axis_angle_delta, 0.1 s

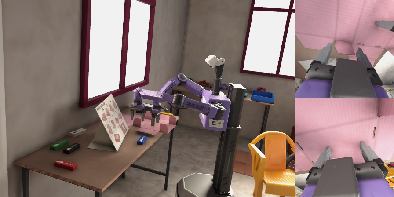R 504 21 15, 0 0 -100, -33 -95 0, 94. L 647 122 65, -5 2 -100, -95 32 5, 80. Base. Camera 489 2154 731, 4 -97 -23, -99 -7 9

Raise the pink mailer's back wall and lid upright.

right position: 0.0 0.0 -1.5; rotation: 0.72 0.57 0.39 0.2
left position: -0.5 0.1 -1.9; rotation: 0.07 1.00 0.00 0.7
